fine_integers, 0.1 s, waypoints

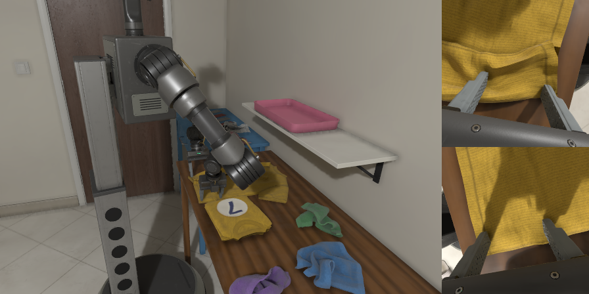R 288 -118 17, 6 31 -95, 98 -19 0, 75. L 325 101 18, -4 -32 -95, -99 16 -1, 75. Base. Camera -160 -1109 699, 41 83 -38, 90 -44 1
28786,-11751,1664,-22519,-18516,-3596,7467,32527,10103,1758,18637,-22012,3150,7524,0,0,0

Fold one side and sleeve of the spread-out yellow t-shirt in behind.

28710,-12618,1452,-22576,-18498,-3519,7470,32477,10285,1348,18602,-22113,2903,7527,-4,0,-3
